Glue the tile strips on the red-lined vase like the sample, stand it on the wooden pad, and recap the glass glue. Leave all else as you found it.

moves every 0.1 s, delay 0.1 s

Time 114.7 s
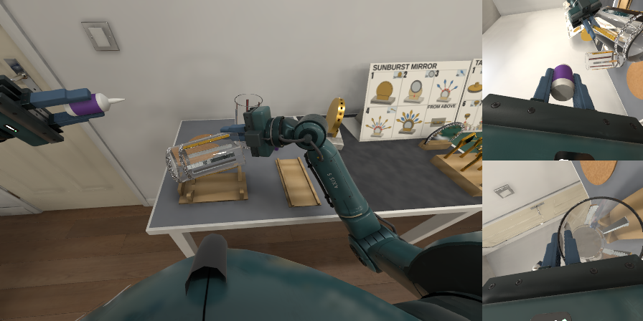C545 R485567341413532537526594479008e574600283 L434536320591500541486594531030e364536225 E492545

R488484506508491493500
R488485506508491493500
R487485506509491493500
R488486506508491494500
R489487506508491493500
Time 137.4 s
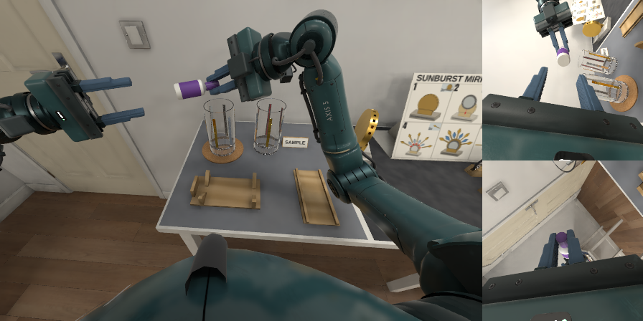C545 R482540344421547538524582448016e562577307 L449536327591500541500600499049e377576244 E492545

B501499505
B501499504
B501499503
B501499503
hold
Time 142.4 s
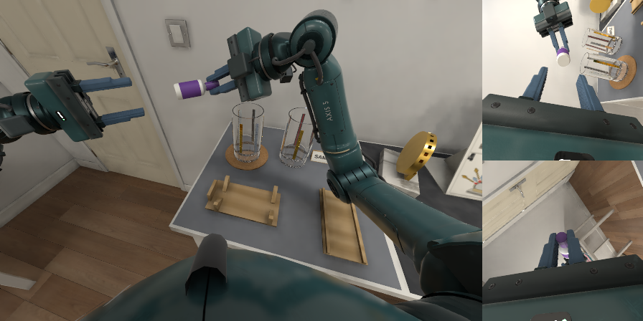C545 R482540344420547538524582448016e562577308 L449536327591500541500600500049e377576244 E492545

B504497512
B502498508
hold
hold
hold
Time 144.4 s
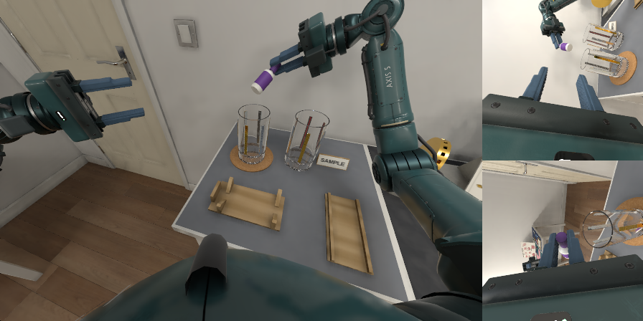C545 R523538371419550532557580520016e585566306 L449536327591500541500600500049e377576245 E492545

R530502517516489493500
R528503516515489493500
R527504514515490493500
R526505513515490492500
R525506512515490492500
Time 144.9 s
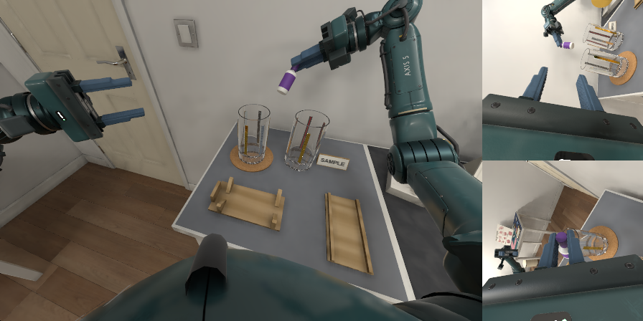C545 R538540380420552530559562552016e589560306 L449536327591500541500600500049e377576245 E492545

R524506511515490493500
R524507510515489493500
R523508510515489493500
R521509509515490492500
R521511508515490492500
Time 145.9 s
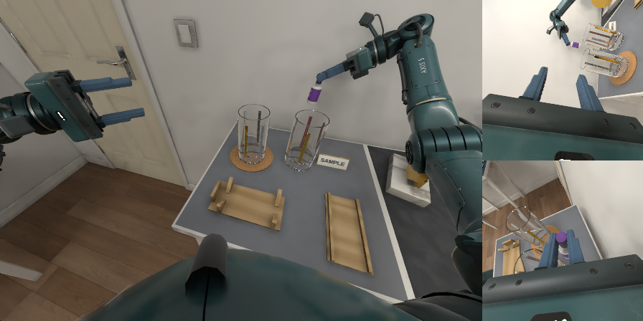C545 R562555389423557529539506592016e593554306 L449536327591500541500600500049e377576245 E492545

R506551507507495497500
R500554505e495525495
R497551503
R496540502500500499500
R497526501
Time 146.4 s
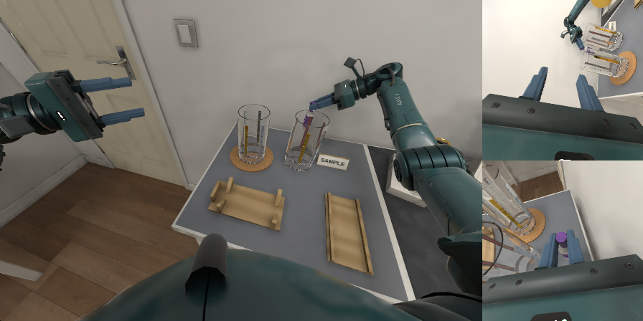C545 R562581392423558528535500594016e591564303 L449536327591500541500600499049e377576245 E492545

R498512500
hold
hold
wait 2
R497504501
R494510502
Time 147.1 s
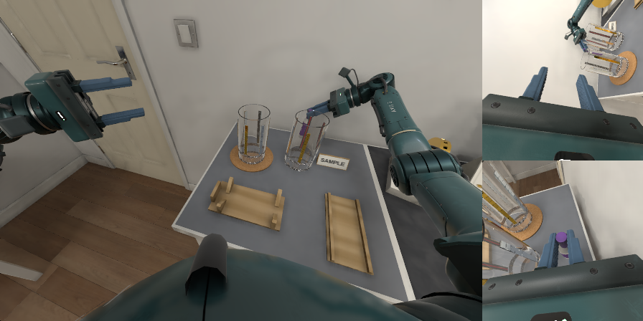C545 R562585392424558529535499594016e591566303 L449536327591500541500600500049e377576245 E492545

R489518504
R487521505
R489521503
R494517502
R498513501
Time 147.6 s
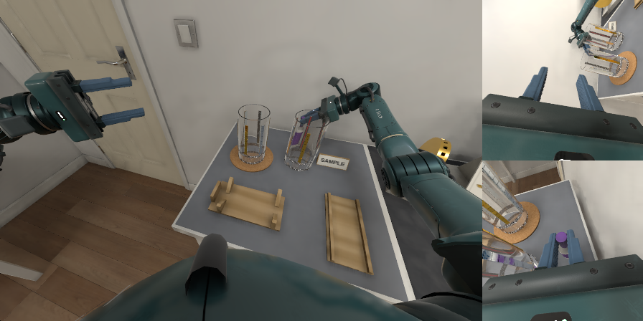C545 R556594393424558528534499594016e587569304 L449536327591500541500600499049e377576245 E492545

R499509500
R500505500
hold
hold
hold
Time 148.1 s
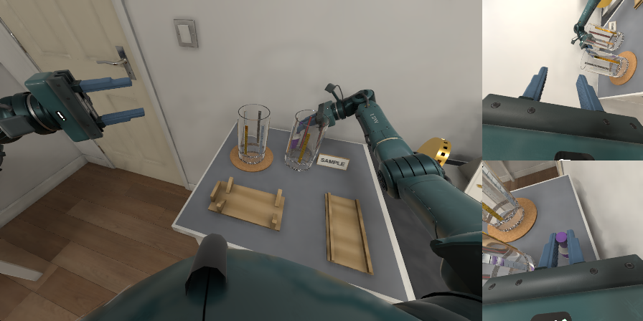C545 R556598393424558528535499594016e587569304 L449536327591500541500600500049e377576245 E492545

R500501500
R500502500
R500502500
hold
hold
R500500500500500500524
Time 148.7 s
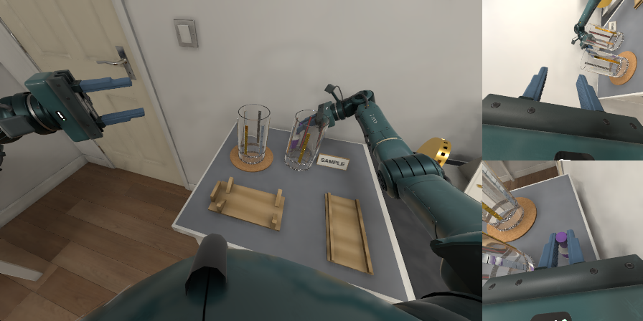C545 R556598393424558528534499594016e587569304 L449536327591500541500600500049e377576245 E492545

hold
hold
hold
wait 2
R501499500
R505495498
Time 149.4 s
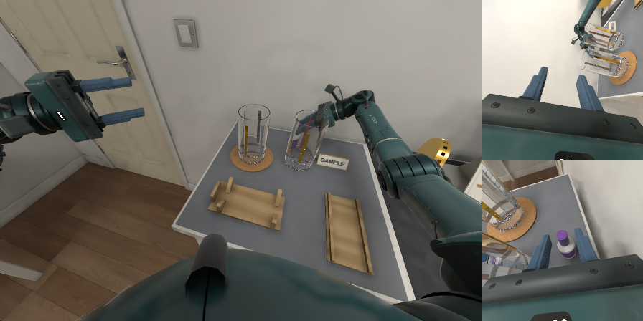C545 R556598393424558528534499594040e587569304 L449536327591500541500600500049e377576245 E492545

R511488495
R520479492
R528471490
R530464488
R530460487
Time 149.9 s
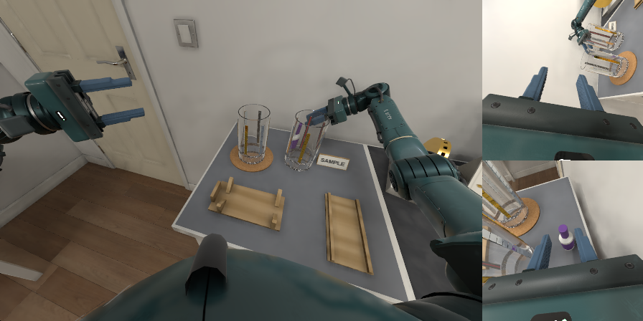C545 R566588390424558529535499594040e594566301 L449536327591500541500600500049e377576245 E492545

R528457486
R524457484e514487495
R518461475e517497488
R513466466e521506480
R508473460
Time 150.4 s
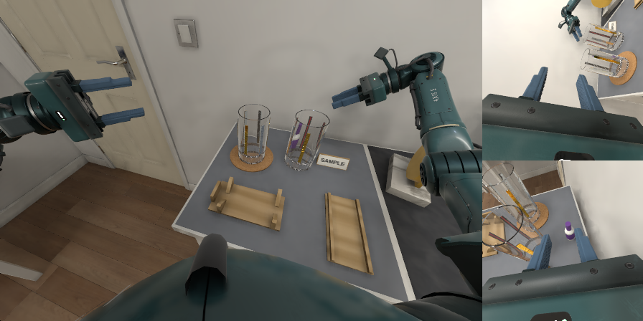C545 R578566380424558529535499594040e604562295 L449536327591500541500600499049e377576245 E492545

R503479460500499500500
R500486468
R500491478
R500496489
hold
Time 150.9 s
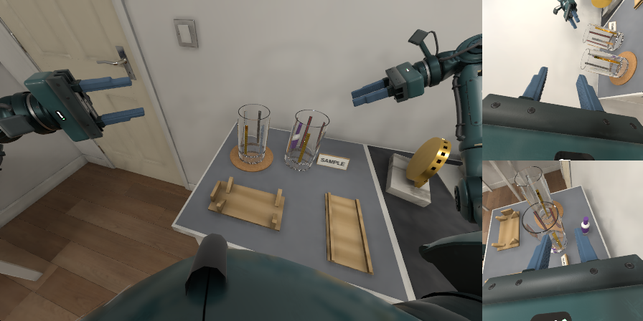C545 R580557364424558529535499594040e612566285 L449536327591500541500600500049e377576245 E492545

hold
hold
hold
hold
hold
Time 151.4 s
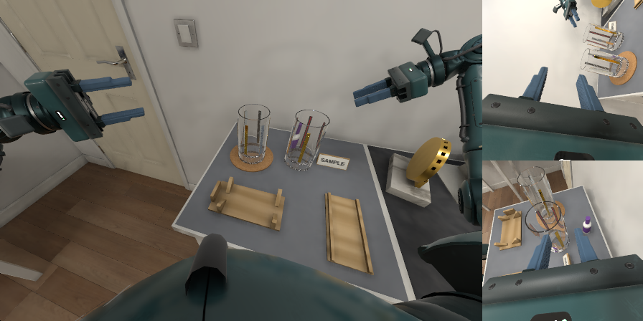C545 R580557363424558528534499594040e612566286 L449536327591500541500600500049e377576245 E492545

hold
hold
hold
hold
hold
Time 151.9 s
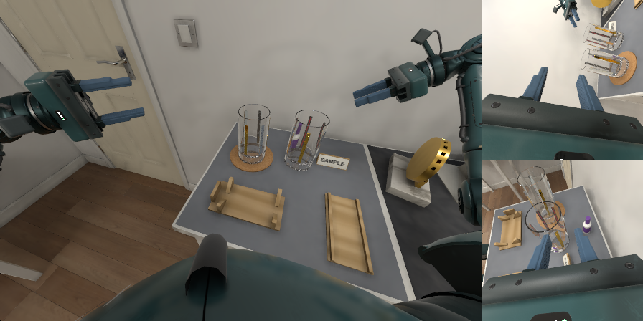C545 R580557363424558528534499594040e612566286 L449536327591500541500600500049e377576245 E492545

done
